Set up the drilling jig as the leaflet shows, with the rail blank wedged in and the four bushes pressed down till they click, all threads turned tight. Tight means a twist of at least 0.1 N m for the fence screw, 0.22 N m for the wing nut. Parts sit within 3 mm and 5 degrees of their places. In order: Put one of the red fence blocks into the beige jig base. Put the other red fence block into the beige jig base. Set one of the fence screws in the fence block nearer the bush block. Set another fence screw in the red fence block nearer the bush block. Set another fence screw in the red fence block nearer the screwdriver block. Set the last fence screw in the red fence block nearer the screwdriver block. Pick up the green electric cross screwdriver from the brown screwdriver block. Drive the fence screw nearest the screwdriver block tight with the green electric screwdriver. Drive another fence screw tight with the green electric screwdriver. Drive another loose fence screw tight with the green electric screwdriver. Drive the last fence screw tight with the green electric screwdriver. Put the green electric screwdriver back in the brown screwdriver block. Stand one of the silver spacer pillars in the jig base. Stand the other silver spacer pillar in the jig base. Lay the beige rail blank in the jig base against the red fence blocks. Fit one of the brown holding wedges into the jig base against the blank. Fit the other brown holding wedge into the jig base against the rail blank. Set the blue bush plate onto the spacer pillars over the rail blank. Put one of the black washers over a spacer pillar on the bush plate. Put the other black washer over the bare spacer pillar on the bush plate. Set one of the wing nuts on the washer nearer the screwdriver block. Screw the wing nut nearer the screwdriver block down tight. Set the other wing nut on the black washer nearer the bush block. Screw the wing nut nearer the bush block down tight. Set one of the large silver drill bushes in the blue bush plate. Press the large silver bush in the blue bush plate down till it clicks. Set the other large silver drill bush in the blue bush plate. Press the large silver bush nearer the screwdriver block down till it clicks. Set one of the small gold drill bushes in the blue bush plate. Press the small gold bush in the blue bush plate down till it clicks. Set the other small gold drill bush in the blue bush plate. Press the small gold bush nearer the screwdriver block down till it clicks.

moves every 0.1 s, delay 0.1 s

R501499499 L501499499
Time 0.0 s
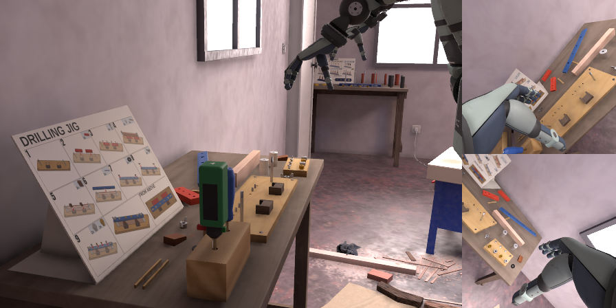C513 R595512646500600500404500526081t513490603i518589604m503590605r489590602e638461582 L550526547501600500596500473081t513510603i518411604m503411605r489410602e599466478

hold
Ri501500500r500491501
Rm501500500r500464495
Ri502500500m502500500r502446473
Rr502457456
Rr502480460 L501500499
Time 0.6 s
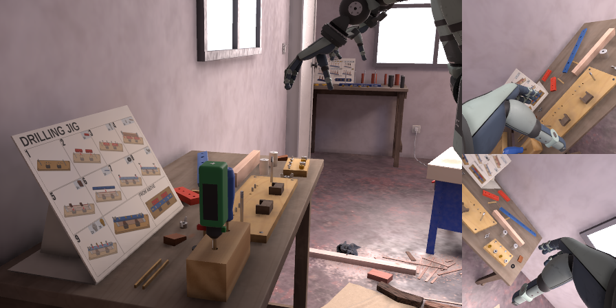C513 R595512646500600500403500526081t513490603i519589604m504590605r489553596e638461582 L550526547501600500596499473081t513510603i518411604m503411605r489410602e599466478

hold
hold
Rr500500498
Rr500500499 B503501500
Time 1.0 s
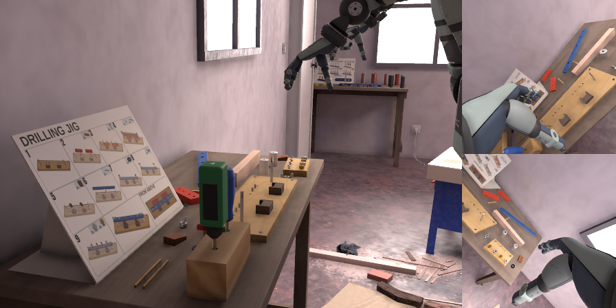C513 R595512646500600500403500526081t513489603i520589604m505590605r491534557e638461582 L550526547501600500596500473081t513510603i518411604m503411605r489410602e599466478

B510505500
B519510500
B528515500
B537519500
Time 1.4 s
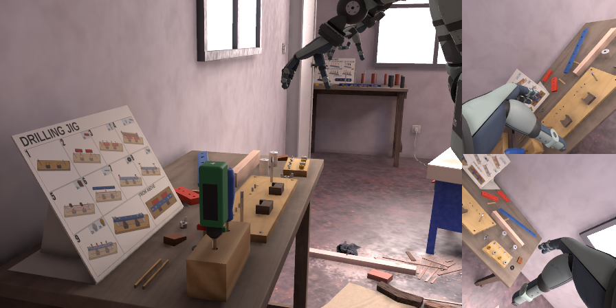C513 R592511646499600500404499526081t513489603i520589604m505590605r491534556e634461581 L547525546500600500596500473081t513510603i518411604m503411605r489410602e595466477

B544522499
B549524499
B552526499
B554528500
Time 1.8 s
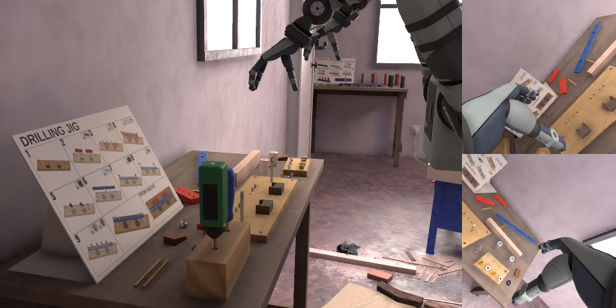C513 R570512641500600501404500526081t513489603i520589604m505590605r491534556e614461577 L525526542501600500596499472081t513510603i518411604m503411605r489410602e575466473

B554528500
B552526500
B549524499
B544522499
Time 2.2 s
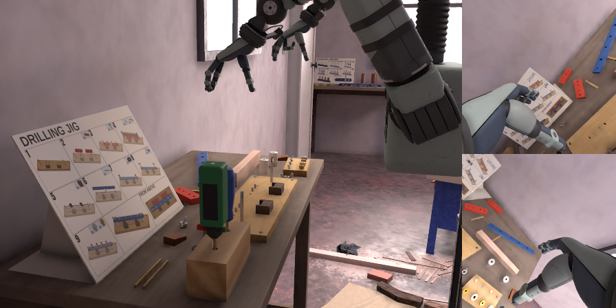C513 R545512636500600501404500526081t513489603i520589604m505590605r491534556e588461572 L500526537501600500596499472081t513510603i518411604m503411605r489410602e549466468

B537519500
B529515500
B520510500
B511506500
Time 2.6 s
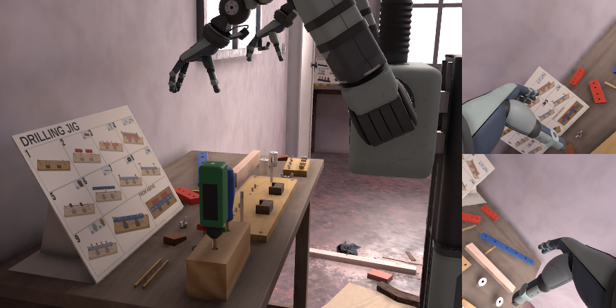C513 R526512632500600501404500527081t513489603i520589604m505590605r491534556e570461568 L481526533501600500596499472081t513510603i518411604m503411605r489410602e531466464

hold
hold
hold
hold
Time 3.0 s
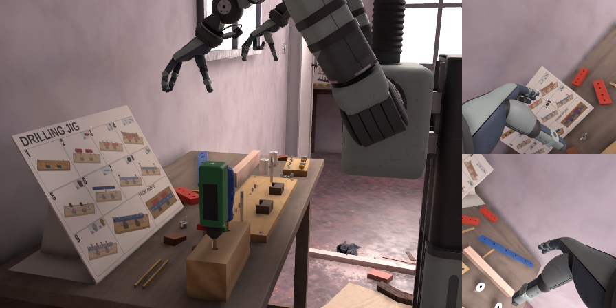C513 R524511631500600501404500527081t513489603i520589604m505590605r491534556e567461567 L479526532500600500596500472081t513510603i518411604m503411605r489410602e528466464

hold
hold
hold
hold
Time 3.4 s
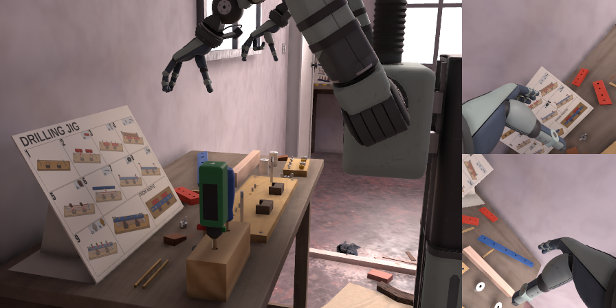C513 R524512632500600500404500527081t513489603i520589604m505590605r491534556e567461568 L478526533501600500596499472081t513510603i518411604m503411605r489410602e528466464

hold
hold
R500500499
R498502499
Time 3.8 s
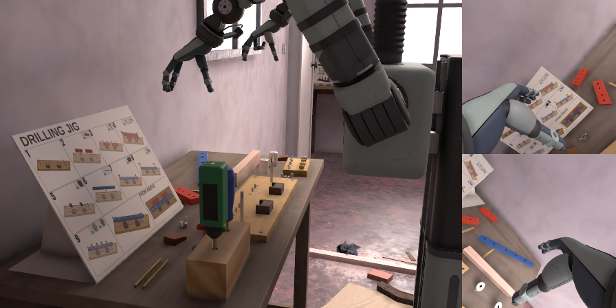C513 R524512632500600500404500527081t513489603i520589604m505590605r491534556e567461567 L479526533500600500596500472081t513510603i518411604m503411605r489410602e528466464

R495506500500498499500
R492512500500497498500e496502507
R489517500499496497500e496502508
R485522500499495497500e494503510
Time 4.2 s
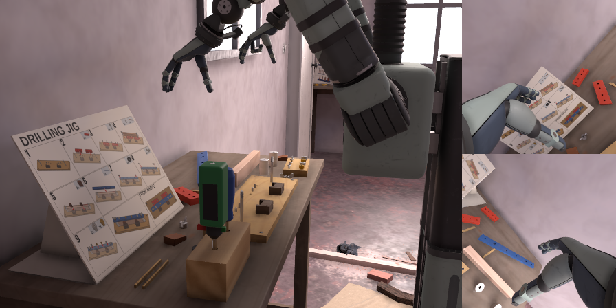C513 R522515632502600500403501524081t513489603i520589604m505590605r491534556e566461569 L479526533501600500596499472081t513510603i518411604m503411605r489410602e528466464

R481527499500494497500e492504512
R479531496500493496500e491505513
R477535493499492496500e490507515
R475539491499491496500e489508517
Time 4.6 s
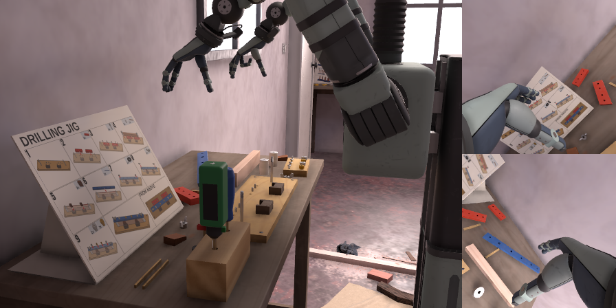C513 R514526632507600499401507516081t513489603i520589604m505590605r491534556e563463574 L479526533501600500596500472081t513510603i518411604m503411605r489410602e528466464

R474542487499490496500e488509518
R474543482499489496500e488510518
R474543478499489497500e488511519
R474542473499488498500e489512519
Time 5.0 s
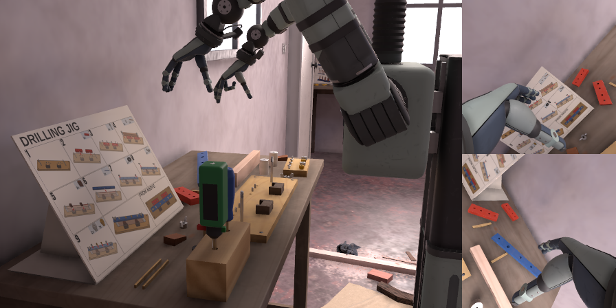C513 R502544627514599499401514500081t513489603i520589604m505590605r491534556e558466581 L479526533501600500596500472081t513510603i518411604m503411605r489410602e528466464

R476541468499488498500e489514519
R477538465499488499500e489515519
R478533462498487500500e490515520
R479528459498487501500e491516520
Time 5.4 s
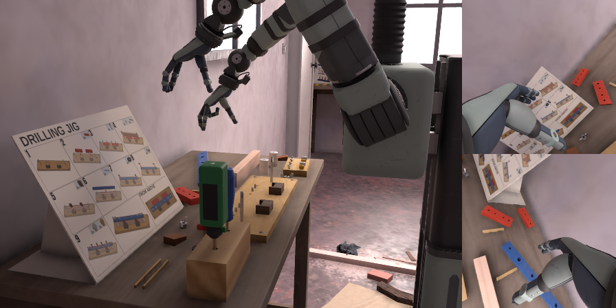C513 R491563614517598500403517482081t513489603i520589604m505590605r491534556e554472589 L479526533501600500596499472081t513510603i518411604m503411605r489410602e528466464

R481523457498488501500e492516519
R484517457499489502500e493516518
R485511459499489503500e494516518
R487505461498490504500e495516517
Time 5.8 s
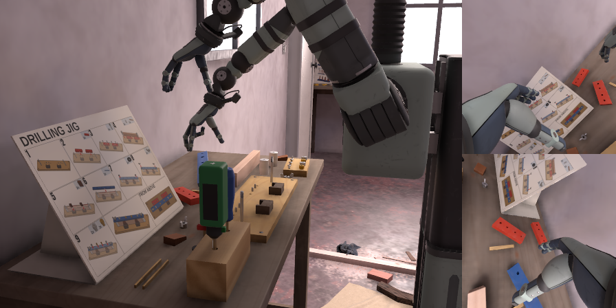C513 R482573597516599500408515465081t513489603i520589604m505590605r491534556e551478598 L479526533501600500596499472081t513510603i518411604m503411605r489410602e528466464

R489499464498491504500e496515516
R490495468499492504500e497515515
R492491472499493504500e497514514
R494489476499494504500e498513513
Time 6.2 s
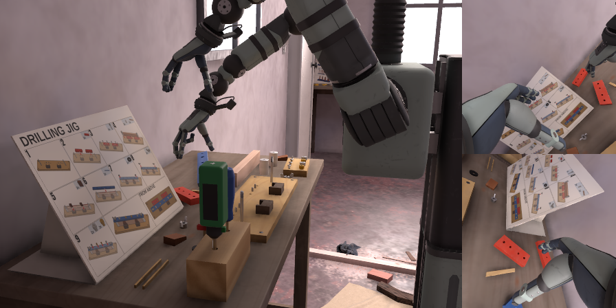C513 R476574582511599500413509452081t513489603i520589604m505590605r491534556e550484605 L479526533501600500596500472081t513510603i518411604m503411605r489410602e528466464

R495487481500495504500e499512512
R496486485500496504500e499512510
R497485488500496504500e500510509
R498486490500496503500e500509508
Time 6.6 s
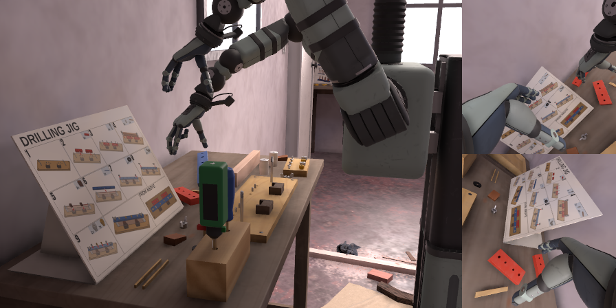C513 R473569573505600500417504445081t513489603i520589604m505590605r491534556e550489610 L479526533501600500596499472081t513510603i518411604m503411605r489410602e528466464

R499488493500497502500e499508506
R500490495500498502500e500506505
R500491497500499502500e500505504
R500494498e499504502
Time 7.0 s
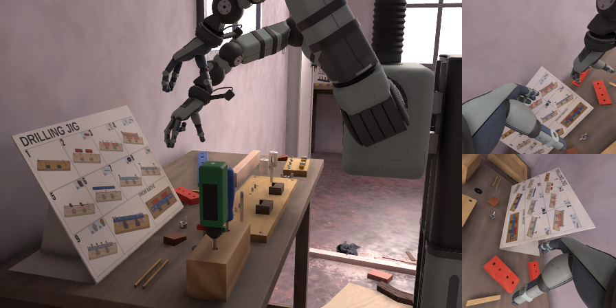C513 R472564570501600500419501441081t513489603i520589604m505590605r491534556e551492613 L479526533501600500596499472081t513510603i518411604m503411605r489410602e528466464

R500496498
hold
hold
hold
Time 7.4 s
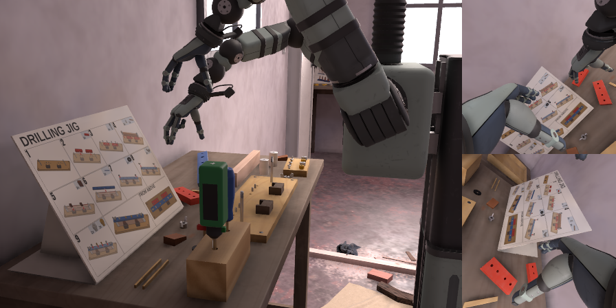C513 R471562570500600500419500441081t513489603i520589604m505590605r491534556e551493614 L479526533501600500596499472081t513510603i518411604m503411605r489410602e528466464

hold
hold
R502499499
hold
R502499499
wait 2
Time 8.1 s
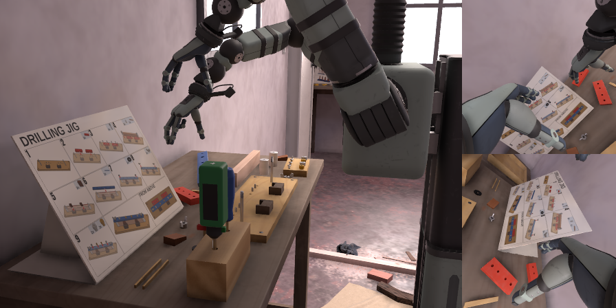C513 R472562570500600500419501441081t513489603i520589604m505590605r491534556e551493614 L479526533501600500596499472081t513510603i518411604m503411605r489410602e528466464

R501497499i500499501 L501499497
R501486499t500503501i500494501m500496500 L501497487500503500500
R501474499t500507501i500492501m500493500 L501495474500506500500
R501466498500499501500t500510501i500491500m500490500 L501496459500508500500
R501467498t500506501i500499499m500498500 L501499449500510500500
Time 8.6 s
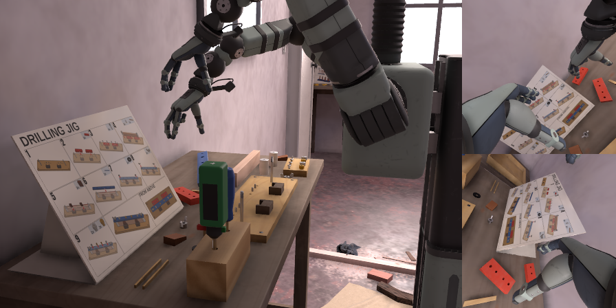C513 R472557570500600500419500441079t513492604i520582607m505586605r491534556e553490613 L479525528501600500595499468081t513510603i518411604m503411605r489410602e528466457

R501485498500500500500t500510502i500498499m500494500r500500499 L500502445500511500500
R501507499t500501500i500505499m500499500 L500505444500512500500e503525441
R500529500t500501499i500500499m500495500 L500507445500512499500e500534443
R500542500i500498500 L500507445500512499500e504538448
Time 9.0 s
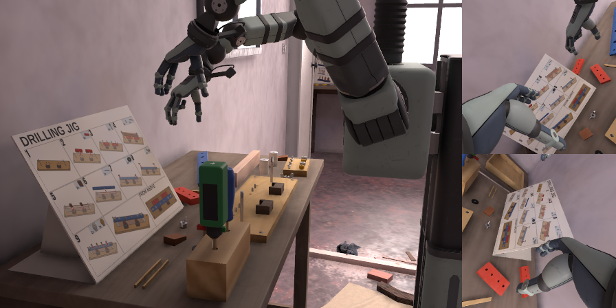C513 R472550569500600500420500441064t513502606i520579606m505579605r491534555e554487612 L478525505500600500588500453081t513510603i518411604m503411605r489410602e530474432

R501549500t500501499i500496500r500500501 L500508445499512500500e510537454
R502551500t500514500i500493500m500492499r500500499 L501508445499512500500e513536460
R502552500t500501500i501500500m500499500r500500501 L502509447500511500500e512536466
R502552500i500501500m500502500 L501510450500510500500
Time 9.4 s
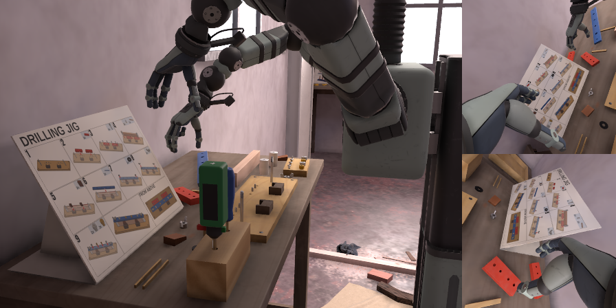C513 R471570569500600500420500441059t513504604i520576606m505575605r491534555e549496615 L477529481500600500579500438081t513510603i518411604m503411605r489410602e534490411

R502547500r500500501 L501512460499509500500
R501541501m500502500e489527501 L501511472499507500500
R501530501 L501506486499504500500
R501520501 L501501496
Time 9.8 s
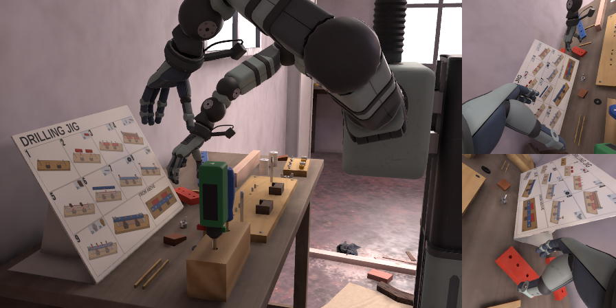C513 R471591569500600500420500440061t513503604i520576606m505577605r491534556e543507615 L477534462500600500570500429081t513510603i518411604m503411605r489410602e538503401

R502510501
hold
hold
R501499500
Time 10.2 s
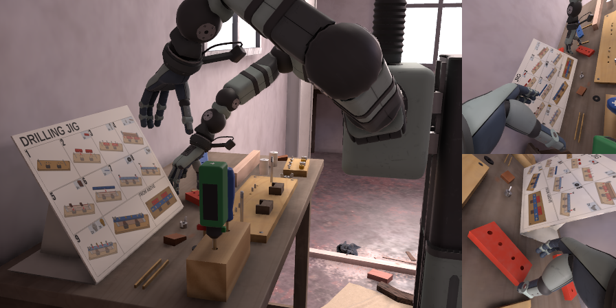C513 R472597570500600500420500441062t513502604i520577606m505577605r491534556e542511615 L476534461500600500569500428081t513510603i518411604m503411605r489410602e538504401

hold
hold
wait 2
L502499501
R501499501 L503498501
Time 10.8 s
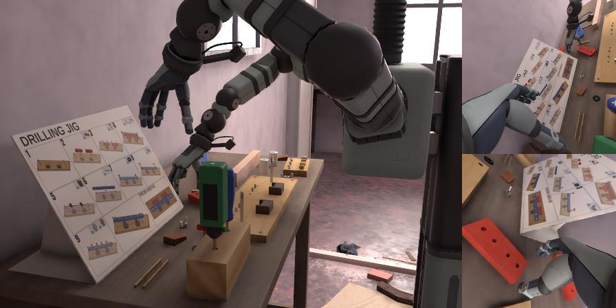C513 R471597569500600500420500441062t513502604i520577606m505577605r491534556e542511615 L476534461500600500569500428081t513510603i518411604m503411605r489410602e538504401

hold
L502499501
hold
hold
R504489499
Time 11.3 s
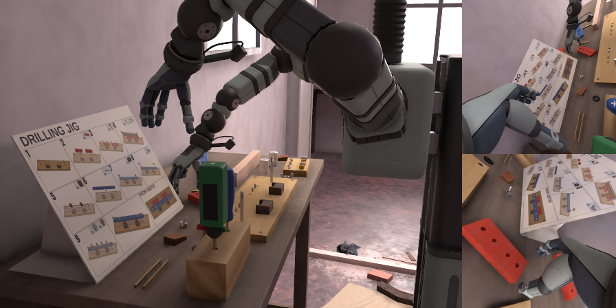C513 R471597570500600500420500441062t513502604i520577606m505577605r491534556e542511615 L477534461500600500569500428081t513510603i518411604m503411605r489410602e538504401

R507479497
R513476491
R520479485500499500500
R524489481
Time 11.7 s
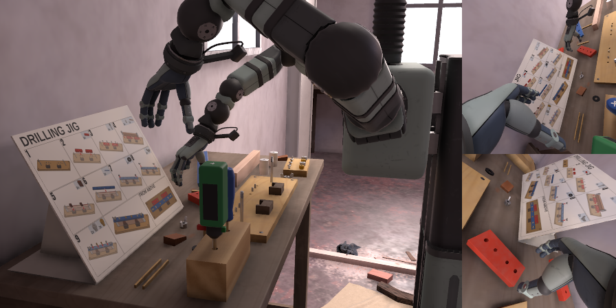C513 R474590568500600500420500441062t513502604i520577606m505577605r491534556e545506616 L477534461500600500569500428081t513510603i518411604m503411605r489410602e538504401

R524500480
R521512484
R515519489
R509519494500500499500
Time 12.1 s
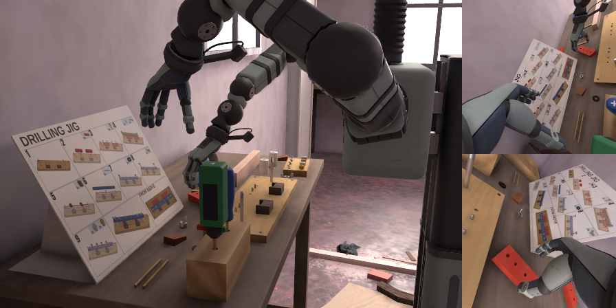C513 R484591559500600500420500440062t513502604i520577606m505577605r491534556e546504616 L477534461500600500569500428081t513510603i518411604m503411605r489410602e538504401

R504514497
R502508500
hold
hold
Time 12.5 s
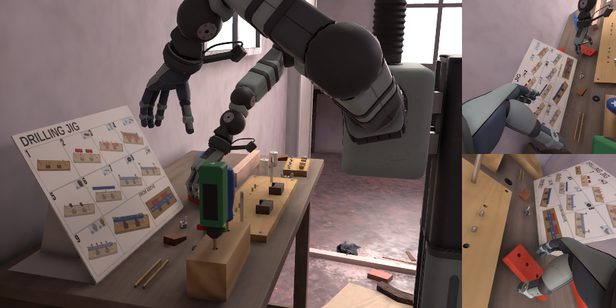C513 R485596558501600501420501440062t513502604i520577606m505577605r491534556e543507615 L477534461500600500569500428081t513510603i518411604m503411605r489410602e538504401

hold
hold
R498504503501500500500e498506501
R496509505501501500500
R498511504
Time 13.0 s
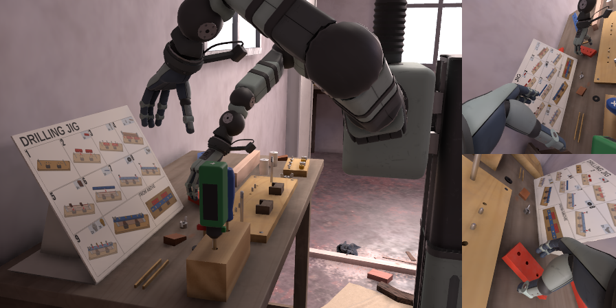C513 R485598558501600501420501440062t513502604i520577606m505577605r491534556e543508615 L477534461500600500569500428081t513510603i518411604m503411605r489410602e538504401

R500510502
R501506501
hold
hold
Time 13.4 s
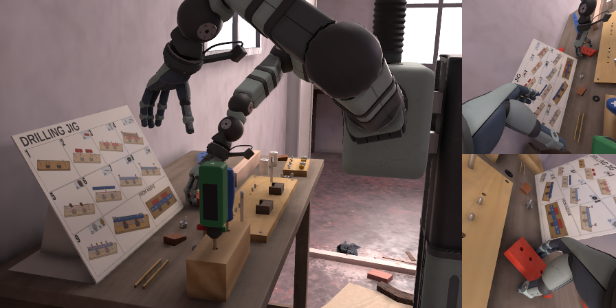C513 R484601559501600501419501441062t513502604i520577606m505577605r491534556e542511615 L477534461500600500569500428081t513510603i518411604m503411605r489410602e538504401

hold
Rt500502500m500498500
Rt500506500i500496500m500495500
Rt500509500i500493500m500491500
Rt500511500i500490500m500490500
Rt500512500i500489500m500489500
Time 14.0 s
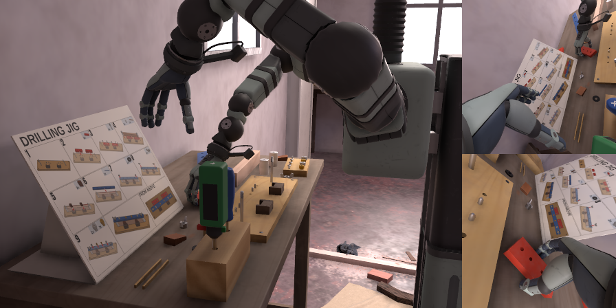C513 R484601559501600501420501441049t513509604i520572606m505570605r491534556e542511615 L477534461500600500569500428081t513510603i518411604m503411605r489410602e538504401

Ri500489500m500495500
Rt500499500i500495500
Rt500504499m500497499r500500499
Rt501517496i499493498m500491497r500500498
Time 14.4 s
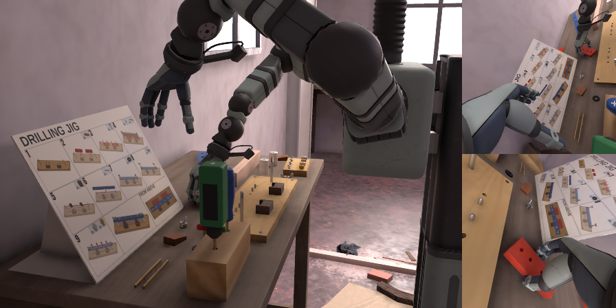C513 R484601559501600501420501441038t513513605i520563606m505564605r491534556e542511615 L477534461500600500569500428081t513510603i518411604m503411605r489410602e538504401

Rt503529492i499487497m500487496r500500497
Rt503531490i499486496m500486495
Rt503531490i499484496m499484495r500500498
Rr500500498
Rr500500498
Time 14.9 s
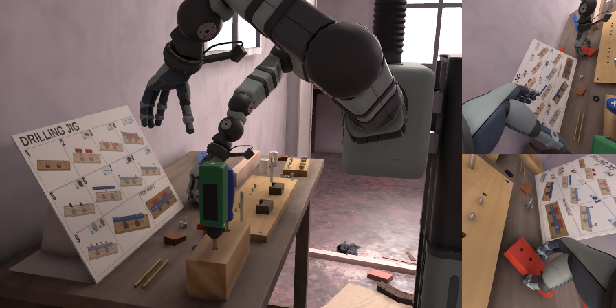C513 R484601559501600501420501441034t513516604i520563605m506563605r491534553e542511615 L477534461500600500569500428081t513510603i518411604m503411605r489410602e538504401

Rr500500498
R501498501500501500500t503529491m500485496r500500498
R501490500500504500500t502528491i498485497m500486496r500501498
R502482499500508501500t502527492i498486497r500501498
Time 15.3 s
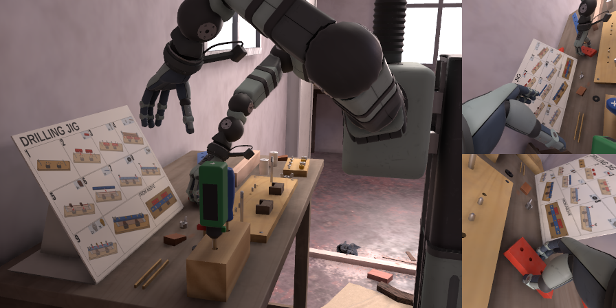C513 R484601559501600502419502441034t513516604i520563605m505563605r491534550e542511615 L477534461500600500569500428081t513510603i518411604m503411605r489410602e538504401

R504476497500512501500t502526493i499487497m500487496r500501498
R508474494500516500500t502524493m500488496
R512476489500518500500i499488497r500501499
R516480485500518500500t502523494r500501499
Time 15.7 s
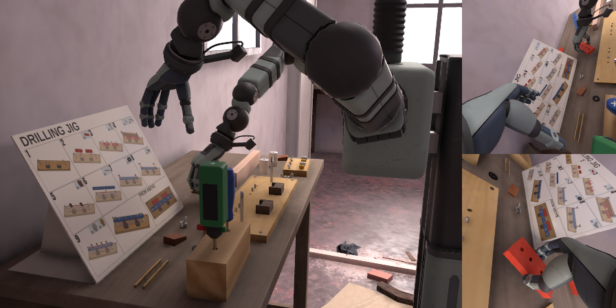C513 R486592558500600501410501456034t513516604i520563605m506563605r491535548e544504614 L477534461500600500569500428081t513510603i518411604m503411605r489410602e538504401

R519486482500518500500m499489497r500501499
R521492480500519500500
R522497479500519500500t502525493m499488496
R523500479500519500500
